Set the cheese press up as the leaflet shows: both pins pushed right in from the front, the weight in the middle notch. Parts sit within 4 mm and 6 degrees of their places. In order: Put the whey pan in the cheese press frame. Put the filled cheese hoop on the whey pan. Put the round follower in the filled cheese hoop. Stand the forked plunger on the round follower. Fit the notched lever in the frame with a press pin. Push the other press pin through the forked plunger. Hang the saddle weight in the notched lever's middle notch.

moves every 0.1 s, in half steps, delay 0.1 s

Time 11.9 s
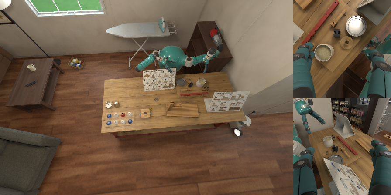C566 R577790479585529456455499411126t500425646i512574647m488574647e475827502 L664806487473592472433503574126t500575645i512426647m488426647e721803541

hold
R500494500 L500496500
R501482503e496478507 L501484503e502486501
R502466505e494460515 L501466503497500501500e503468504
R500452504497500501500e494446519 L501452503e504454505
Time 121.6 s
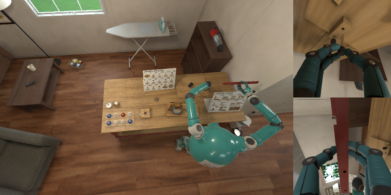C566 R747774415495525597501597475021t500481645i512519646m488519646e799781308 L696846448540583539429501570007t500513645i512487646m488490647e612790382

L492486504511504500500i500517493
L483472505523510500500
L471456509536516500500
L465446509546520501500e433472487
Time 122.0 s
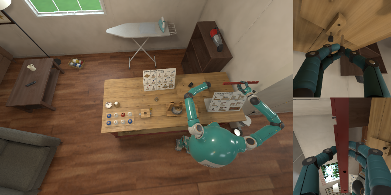C566 R747774415495525597501597475021t500481645i512519646m488519646e799781308 L694841449543577547432493573007t500513645i512487646m488490647e608788381

L461438510551520501500e428472483
L458434504552522501500
L453436501554520504500
L450432497555520507500
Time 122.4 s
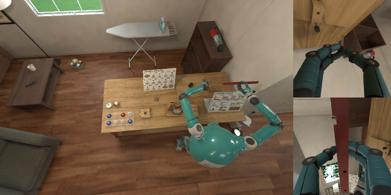C566 R747774415495525597501597475021t500481645i512519646m488519646e800781308 L686828451551556566444464574007t500513645i512487646m488490647e593783378

L445432493555520507500
L442432490554518508500
L436432484555518511500
L431430478557516512500
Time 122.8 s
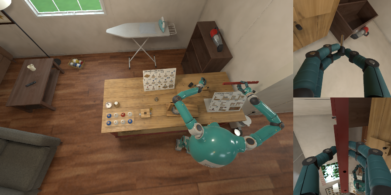C566 R747774415495525597501597475021t500481645i512519646m488519646e800781308 L675814450557533575455436563007t500513645i512487646m488490647e577784371

L424432474559516514500
L422436468556514515500
L420438461554512517500
L422444458550512520500
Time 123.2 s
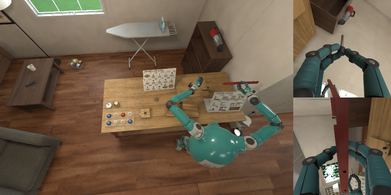C566 R747774415495525597501597475021t500481645i512519646m488519646e800781308 L657797444565504576470410530007t500513645i512487646m488490647e560787359

L431454461543510522500
L440464464535506521500
L448472467529504519500
L456478470526504517500
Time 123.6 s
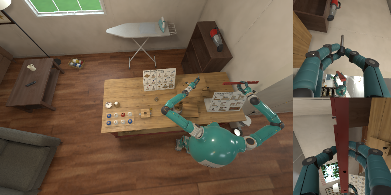C566 R746774415495525597501597475021t500481645i512519646m488519646e800781308 L643787435570492571486401503007t500513645i512487646m488490647e548789345

L459482471521504518500
L459484471521502520500
L458486468521502524500
L454488463521502531500
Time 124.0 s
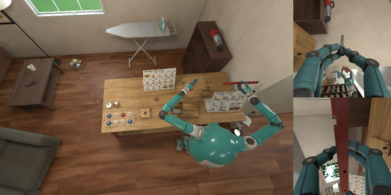C566 R747774415495525597501597475021t500481645i512519646m488519646e800781308 L635784429572491568499401489007t500513645i512487646m488490647e541792335

L449490459520500539500e476526447
Re500500500 L449494457519498549500e479510446
Re500500500 L453500458516498557500e484496450
L463506460513498560500e489484460
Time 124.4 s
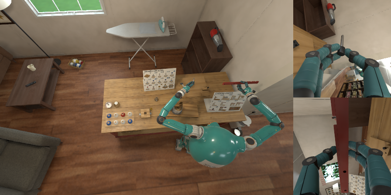C566 R746774415495525597501597475021t500481645i512519646m488519646e800781308 L623783420573506568532409473007t500513645i512487646m488490647e536797323

L471512467509496558500
L480512474504496554500
L485520478500496555500
L489512483499496544500
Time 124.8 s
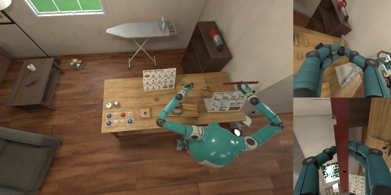C566 R746774415495525597501597475021t500481645i512519646m488519646e799781307 L617786413565528570564429469007t500513645i512487646m488490647e535793317

L493508489499496534500
L496506494499498521500
hold
hold
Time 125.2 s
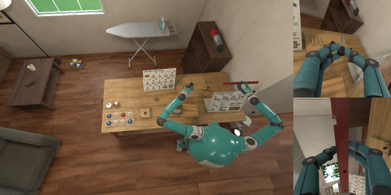C566 R747774415495525597501597475021t500481645i512519646m488519646e799781307 L615789411554544572581449471007t500513645i512487646m488490647e535788318

hold
B495501506
Li500518492m500515493 B484502520
L498498495 B469504537
B456505551
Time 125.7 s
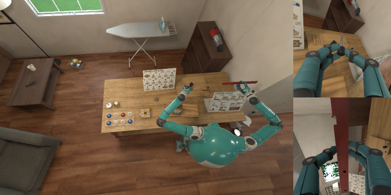C566 R743775415493526596501597474021t500481645i512519646m488519646e797781308 L611789408552545573582449473007t500513645i512487646m488490647e533788312

B447505562
B443504567
B444504567
B449504560
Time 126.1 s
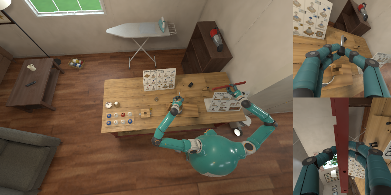C566 R714773406479525594505597476021t500481645i512519646m488519646e783781309 L585789379541544580585449485007t500513645i512487646m488490647e522788267

B458504550
B471503536
B485502519
hold
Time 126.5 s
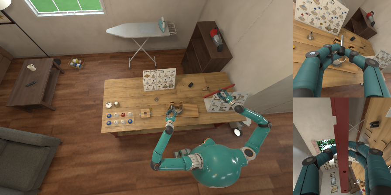C566 R685773391463525590509597477021t500481645i512519646m488519646e770781309 L563789343527544586586449500007t500513645i512487646m488490647e519788227

hold
hold
hold
hold
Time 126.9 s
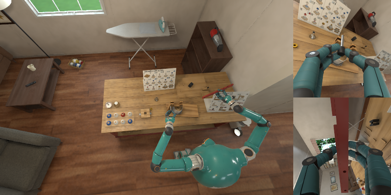C566 R682774391461525589509597476021t500481645i512519646m488519646e770781309 L561789341525545586586449502007t500513645i512487646m488490647e519788225

hold
hold
hold
hold
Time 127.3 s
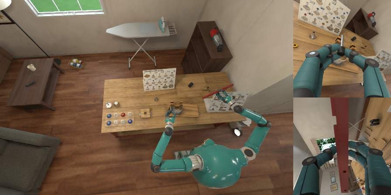C566 R682774390461525589509597477021t500481645i512519646m488519646e770781309 L561789340525544586586449502007t500513645i512487646m488490647e519788225

R497500497
R478498492497506497500
R455500485494514498500
R429510479493520496500
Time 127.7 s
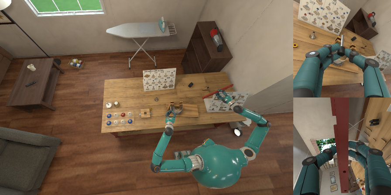C566 R681774390463526589510597476021t500481645i512519646m488519646e768780310 L561789340525544586586449502007t500513645i512487646m488490647e519788225

R414526478490524497500
R406534475491524498500
R405538473494522500500
R407540471499520502500
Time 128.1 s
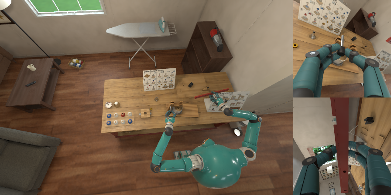C566 R664779385478533592507595468021t500481645i512519646m488519646e748778321 L561789340525544586586449502007t500513645i512487646m488490647e519788225

R408542472502518501500
R408544472503516500500
R408546472504514501500
R409548471507512501500
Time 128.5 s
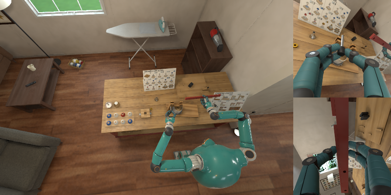C566 R644788380491532594502595468021t500481645i512519646m488519646e723780327 L561789340525544586586449502007t500513645i512487646m488490647e519788225

R413550473507512501500
R416550476507510498500
R420550480505508497500
R436542483505506497500
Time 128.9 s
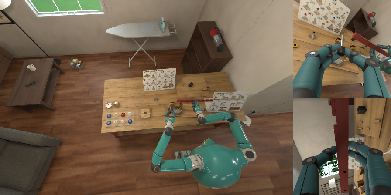C566 R625798374499528596499596472021t500481645i512519646m488519646e699785326 L561789340525544586586449502007t500513645i512487646m488490647e519788225

R455530488504504498500
R477516493503502500500
hold
hold
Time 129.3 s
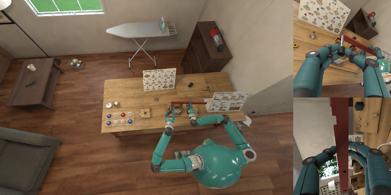C566 R614805371503524597500597476021t500481645i512519646m488519646e686789322 L561789340525544586586449502007t500513645i512487646m488490647e519788225

hold
R500506506497500500500
R502512510
R502514513496500499500
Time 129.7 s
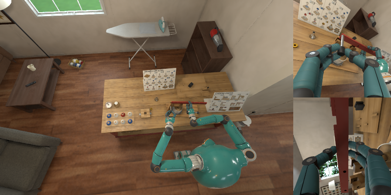C566 R614805372503524597500597476021t500481645i512519646m488519646e686789322 L561789340525544586586449502007t500513645i512487646m488490647e519788225

R502512513
R502512507497500500500 Lt500482492i500518491
R500512503
R502508504
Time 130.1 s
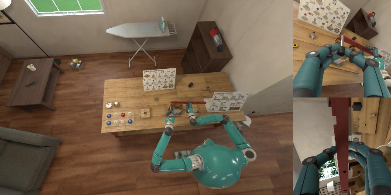C566 R615809374504527596500596473021t500481645i512519646m488519646e687790323 L561789340525544586586449502007t500513645i512487646m488490647e519788225

R500506506502500501500
R500506503510500501500
R498510499518500500500
R501514496527500499500
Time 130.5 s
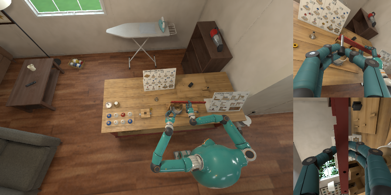C566 R615810375503525597499597475021t500481645i512519646m488519646e687792323 L561789340525544586586449502007t500513645i512488646m488490646e519788225

R501514493530500499500
R500510494
R498504499506500500500t500525489m500481492
hold
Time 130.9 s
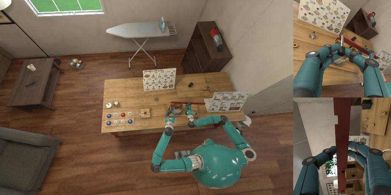C566 R615812374503507600499600493021t500481645i512519646m488518646e686795322 L561789340525544586586449502007t500513645i512488646m488490646e519788225

hold
R500494500494500498500
R500488500486500498500
R500482500480500499500
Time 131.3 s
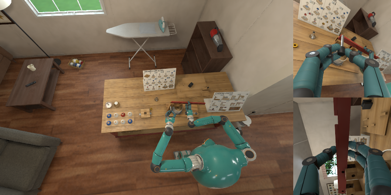C566 R615812374504509600499600492021t500481645i512519646m488518646e686795322 L561789340525544586586449502007t500513645i512488646m488490646e519788225

R500482500479500498500
R500482500480500499500
R500486500484500500500
R500492500492500501500
